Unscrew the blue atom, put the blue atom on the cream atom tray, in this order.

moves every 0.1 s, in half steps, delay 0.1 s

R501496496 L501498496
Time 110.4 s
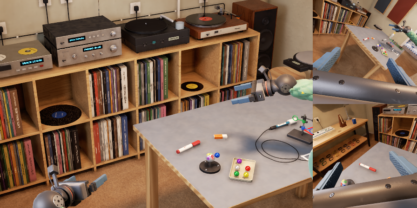C527 R574732716408532523523495597110e742734662 L439737577540520589590471466110e475812457

hold
L501496498
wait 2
L501496496
hold
L503494497
L503494497
Re493494509 L501494498e501496504
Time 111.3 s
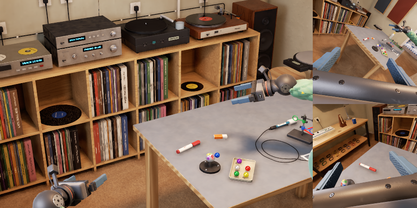C527 R574732716408532523523495597110e742734662 L439736577540520589589471466110e475811457

L501494498
L501492496
Re492496508 L501494496e500496506
L501492498e502496507
L501492498e500494506
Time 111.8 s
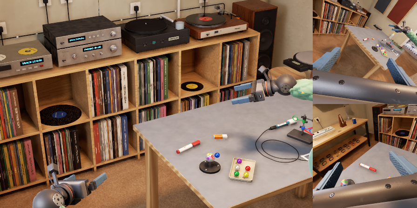C527 R574731716408532523523495597110e743732662 L439735577540520589589471466110e475810457

L501492496e501494504
L501490496
L503490497
Re492496508 L502492499e500494506
R501496498 L501490498
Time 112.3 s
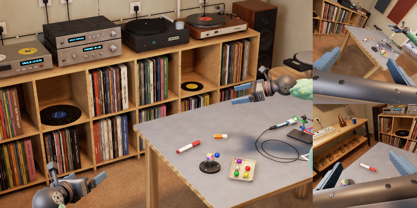C527 R574732716408532523523495597110e743731662 L439734577540520589589471466110e475808457

L501490496
Re494492507 L501490496e501494504
L501488496e500490506
L501488496e500490506
L501490498e500492506
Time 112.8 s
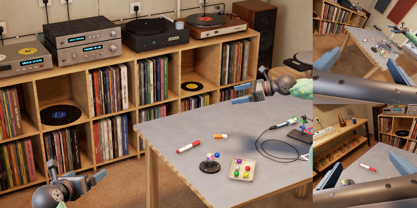C527 R574732716408532523523495597110e743728661 L439731577540520589589471466110e475806457

L501488498e500490506
L503488497e501490504
L503488497e501490504
L501488496
Re492494508 L501488498e500490506
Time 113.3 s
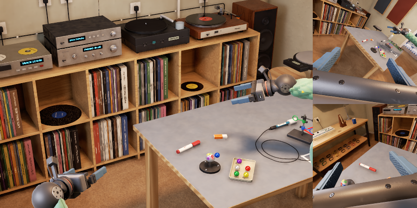C527 R574732716408532523523495597110e743726661 L439729577540520589590471466110e475804457

L501486498e500488506
L501486496e500488506
L501488496e500490506
L501486496e500490506
L501484498e500488506
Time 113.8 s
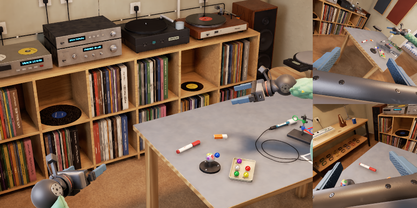C527 R574732716408532523523496597110e743723661 L439726577540520589589471466110e475801457

L501486498e498486506
L503484497e498486506
Re492488508 L501484496e500488506
L501484496e500488506
L501484496e500488506
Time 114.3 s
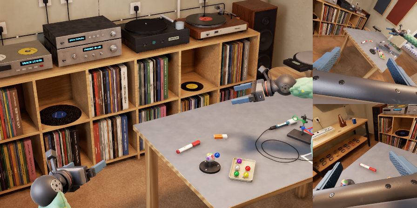C527 R574732716408532523523495597110e743719661 L439723577540520589589471466110e475797457

Re492488508 L501486496e500488506
Re492486508 L502484499e500486506
L502484499e500486506
L501484496e500486506
L501484496e500486506
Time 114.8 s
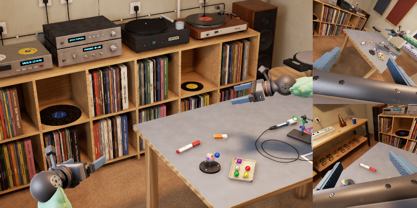C527 R574732716408532523523495597110e744715661 L439719577540520589589471466110e475794457

L501482496e498484506
Re492488508 L501482498e498486506
Re492488508 L501484498e500486506
Re491486510 L501484496e500486506
Re491486510 L501482496e500486506
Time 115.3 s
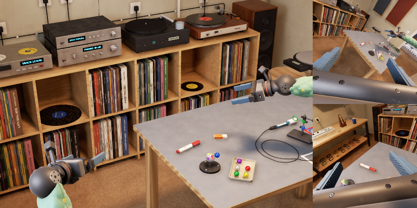C527 R574732716408532523523495597110e744711661 L439715577540520589589471466110e475790457

Re491488510 L501482496e500486506
Re491486510 L503482497e500484506
Re491486510 L503482497e500484506
L501482498e500484506
L501482498e500486506
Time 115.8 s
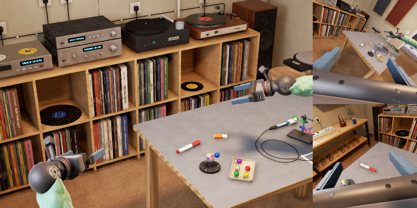C527 R574732716408532523523495597110e743707661 L439711577540520589589471466110e475786457

Re491486510 L501482496e500486506
Re491486510 L501482496e500486506
Re491486510 L501482496e500484506
L501482496e500484506
L501482496e500486506
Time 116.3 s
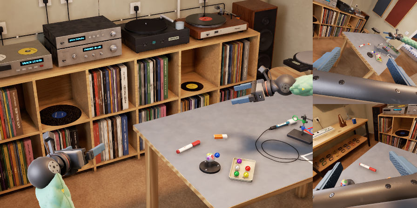C527 R574732716408532523523495597110e743703661 L439707577540520589589471466110e475782457

Re491486510 L502484499e498484506
Re491486510 L502482499e498484506
Re491486510 L501482496e500484506
Re490486512 L501482496e500484506
Re489486511 L501482496e500484506
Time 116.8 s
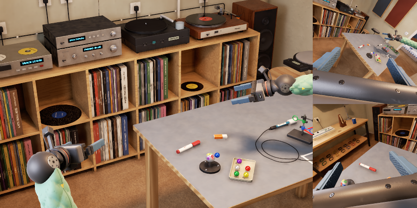C527 R574732716408532523523495597110e743699661 L439703577540520589589471466110e475778457

Re489486511 L501482496e500484508
L501482496e500484508
L501482496e500484506
L501482496e500486506
Re489488511 L503482497e498484506
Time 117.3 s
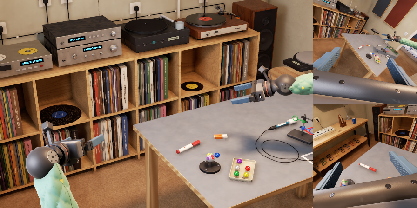C527 R574732716408532523523495597110e742695662 L439699577540520589589471466110e475774457

Re489488511 L502482499e498484506
Re489486511 L501482498e500484508
Re489486511 L501482496e500484508
Re489488511 L501484496e500486506
Re489488511 L501484496e500486506
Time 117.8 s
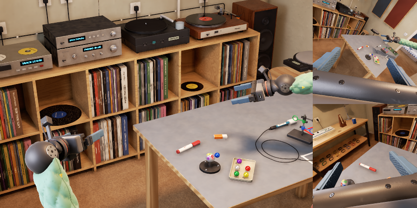C527 R574732716408532523523495597110e742690662 L439695577540520589589471466110e475770457

Re489488511 L501482496e500486508
Re489488511 L501482496e500484508
Re488488513 L501484496e500486506
Re488486513 L503484497e500486506
L503484497e500486506
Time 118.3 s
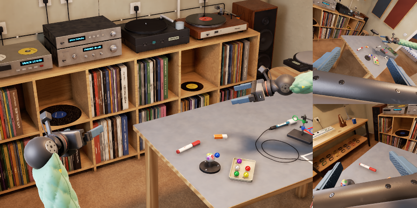C527 R573732716408532523523495597110e741686663 L439691577540520589589471466110e475766457

L501484496e500486508
L501484496e500486508
L501484498e498484508
Re489488511 L501484498e498484506
Re486486513 L501484496e500488506
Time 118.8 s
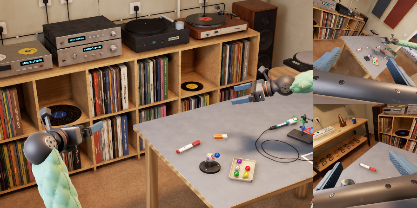C527 R573732716408532523523496597110e740682663 L439688577540520589589471466110e475762457

Re486484513 L503484497e500488508
Re486484513 L503484497e500488508
Re486486513 L501486496e500488506
Re486486513 L501486496e500488506
L501486496e500488508
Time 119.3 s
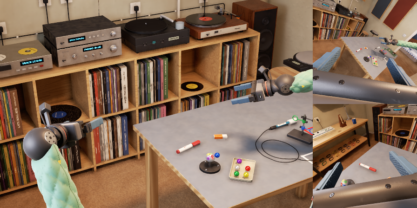C527 R573732716408532523523495597110e739676664 L439684577540520589590471466110e475759457

Re486490513 L501486496e500488508
L501486496e500488508
R503496497 L501488496e500488506
Re495516509 L503488497e500490506
R503498497e497524510 L503486497e500490508
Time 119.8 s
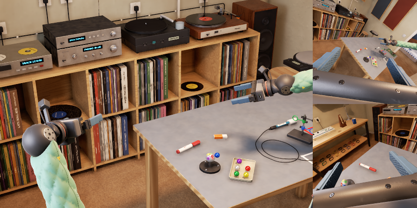C527 R574731716408532523523495597110e740677664 L439682577540520589589471466110e475756457

Re497534510 L501488496e500490508
R501496498 L501488498e500490508
L501488496e498488508
L501488496e498490506
L501488496e500490508
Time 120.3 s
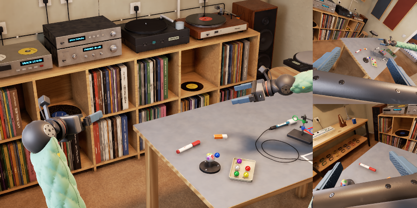C527 R574732716408532523523495597110e741681664 L439679577540520589589471466110e475754457

R501496496 L501490496e500492508
L503490497e500492508
L501490496e500492508
L501490496e500492508
L501492496e500494508
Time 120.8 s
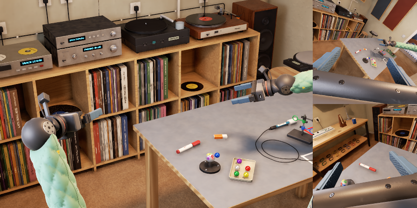C527 R574732716408532523523496597110e741681665 L439677577540520589589471466110e475752457

L501492496e498492508
L501490496e498492506
L501490496
L503492497
Re491504510 L503494497e500496508
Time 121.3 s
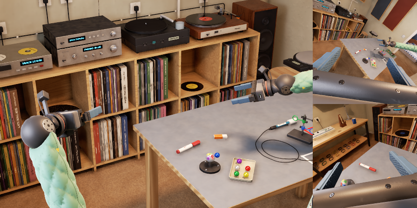C527 R574732716408532523523495597110e741681665 L439676577540520589589471466110e475751457

L501492496e502494509
Le500492508
L501494496
hold
hold
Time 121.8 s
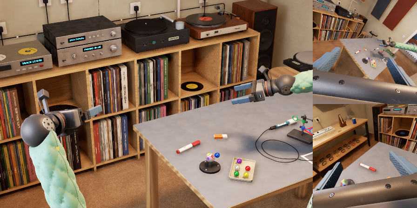C527 R574732716408532523523495597110e741681665 L439675577540520589589471466110e475750457

L502494499
hold
hold
hold
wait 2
R506506487500498500487
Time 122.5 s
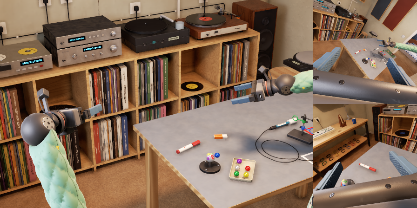C527 R574732716408532523523495597110e741681665 L439674577540520589589471466110e475750457

R510518480500496500500 L501496496
R513524475500494500474
R515534467498492499500e470438517
R518546457498490499500e475456516
R520554451498490499488e477470516
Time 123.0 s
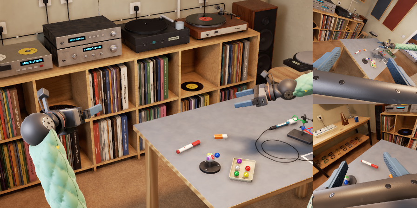C527 R577739710407532518518496598084e738668665 L439674577540520589589471466110e475749457

R521564446498488499500e474480520
R518574441498486499487
R515580440499484498500
R506580441499484498487
R496582445498486499500 L501498496
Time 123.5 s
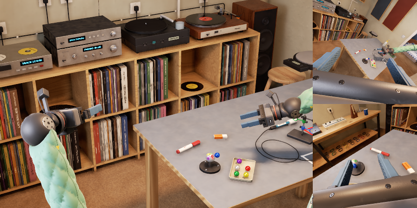C527 R581759696406533506506498600049e732665671 L439674577540520589590471466110e475749457

R487580451498486499500e452546547
R477570463499488498500e450548546
R472556474499490498500e448542544
R473540484498492499500e454534537
R478524490498494499500e468528526
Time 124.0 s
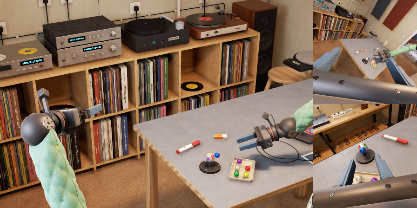C527 R576778686406534495495500600046e721675680 L439674577540520589589471466110e475749457

R489508495e477518516
R499500496
hold
hold
hold
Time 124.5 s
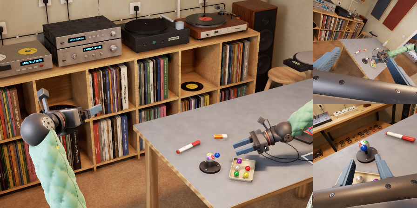C527 R574781686406534493493500600046e719677682 L439674577540520589590471466110e475749457

R499496498
R499494496
R501492496
hold
hold
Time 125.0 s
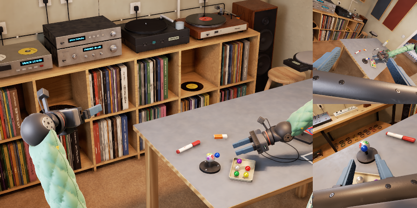C527 R574780686406534493493500600046e719676682 L439674577540520589589471466110e475749457

hold
R483502495
R460508493
R442514492
R438516491501500502494
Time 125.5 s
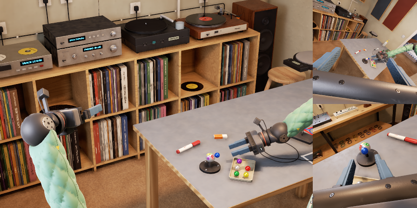C527 R566782685406534493493500600046e714681685 L439674577540520589589471466110e475749457

R442514492
R454512494500502500489
R469508493
R481504495
R492500498
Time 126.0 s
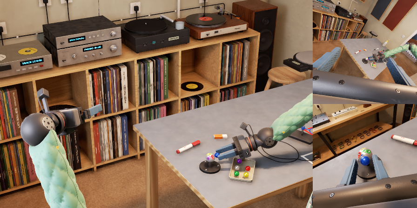C527 R555786684406533494493500600035e706689690 L439674577540520589589471466110e475749457

hold
R501496498
hold
R501496496500500500479
R499498496
R499498498508498500500
R499498498541486501500
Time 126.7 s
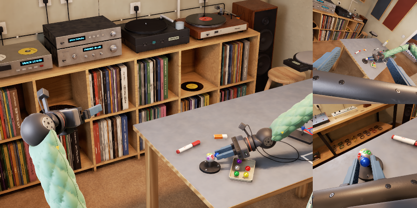C527 R554786684406533494493500600020e705689690 L439674577540520589589471466110e475749457

R499498498576472504500
R501498498592466507500
R501496498600464507490
R502496499598466506500
R502496499598466506500
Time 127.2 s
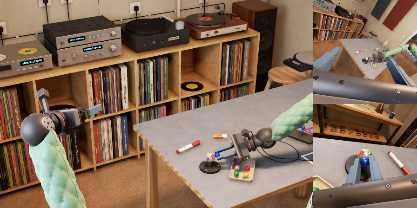C527 R554786684406534493471433568020e705689690 L439674577540520589589471466110e475749457

R502496499598466506500e498512501 Le500500508
R502496499596466506500
R502494499595466508500
R502494499597466508500
R502494499597466508500
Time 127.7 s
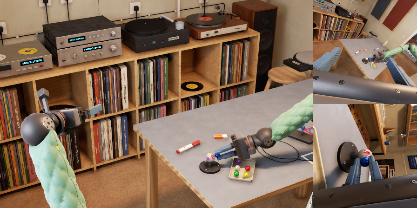C527 R554786684406534493468408479020e706689690 L439674577540520589589471466110e475749457

R502494499592468507500
R502494499557480505500
R502494499520492503500
R502494499504500501500
hold
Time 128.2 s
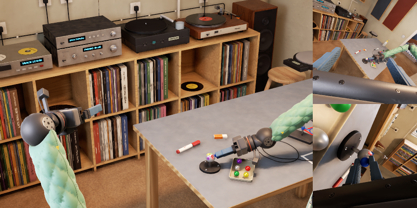C527 R554786684406534493480431431020e706689690 L439674577540520589589471466110e475749457

hold
R501494498499500502512
R499494498492504500500
R499496498455516498500
R501498496416530496500
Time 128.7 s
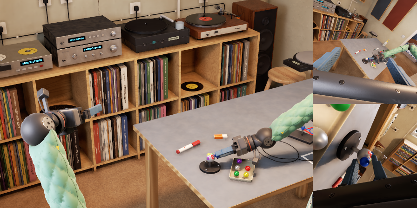C527 R554786684406534494478427436032e706689690 L439674577540520589589471466110e475749457

R501498498400536493500
R499496498398538493500
R501496496396538494500
R501494496396538494500
R501496496396538494500
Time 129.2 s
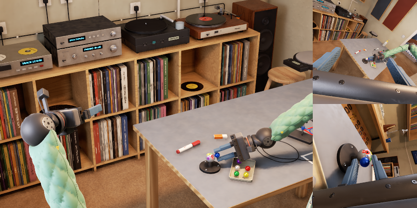C527 R554786684406534494466411529032e705689690 L439674577540520589589471466110e475749457

R501496498394538494500e493512504 Le499498510
R501498498396538494500
R501496498396538494500
R501498496398536493500
R501496496398536495500
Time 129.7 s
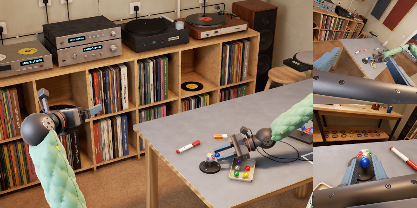C527 R554786684406534493487481597032e705689690 L439674577540520589589471466110e475749457

R501494498396538494500
R501498498394538494500
R501496498394538494500
R501498496396538492500
R501496496396538492500
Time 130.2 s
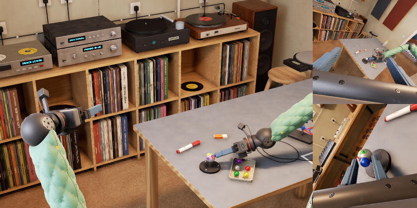C527 R554786684406533493520570568032e705688690 L439674577540520589589471466110e475749457

R501496496394538494500
R501496498398536495500
R501496498404534494500e495512503 Le500500508
R501496496439522496500
R501494498480508499500
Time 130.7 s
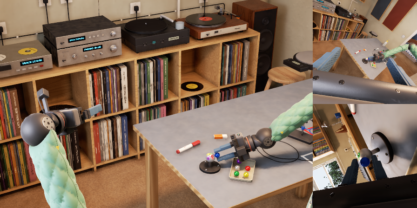C527 R554786684406533493534591477032e705689690 L439674577540520589589471466110e475749457

hold
R501498496500500500482
hold
hold
hold
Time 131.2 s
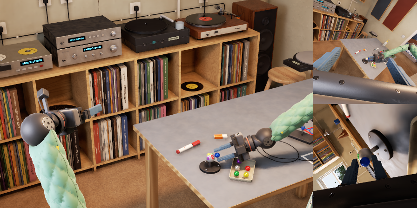C527 R554786684406534493534590473021e705689690 L439674577540520589589471466110e475749457

R501496498508498500500
R501496498545484502500
R501496498584470504500
R502496499602464507490
R502494499604462508500
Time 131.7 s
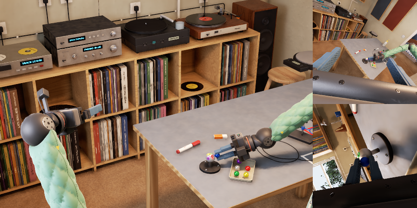C527 R554786684406534493533593516020e705689690 L439674577540520589589471466110e475749457

R502494499606462506500
R503494497606464508500
R505494497606462508500
R505492497604462508500
R505492497606462506500
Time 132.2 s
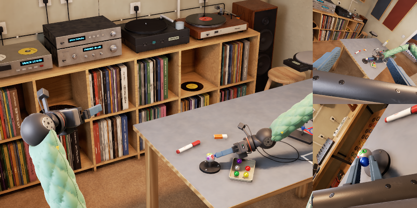C527 R554786684406534493506535593020e705688690 L439674577540520589589471466110e475749457

R505492497606462508500
R505492497606462508500e498512501 Le499498510
R505492497606462508500
R505492497604462508500
R505492495606462508500
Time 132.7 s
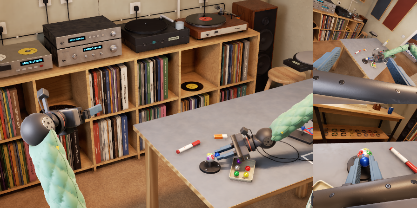C527 R554786684406534493474442577020e706689690 L439674577540520589589471466110e475749457

R505492495606462508500
R505492495604462508500
R505494495606462508500
R505494495604464508500
R505494495606462506500
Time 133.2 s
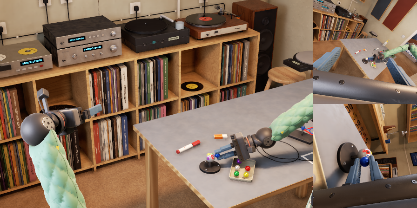C527 R554786684406534494468407483020e706689690 L439674577540520589589471466110e475749457

R505494495598464506500
R505494495561478504500
R505494495522492502500
hold
hold
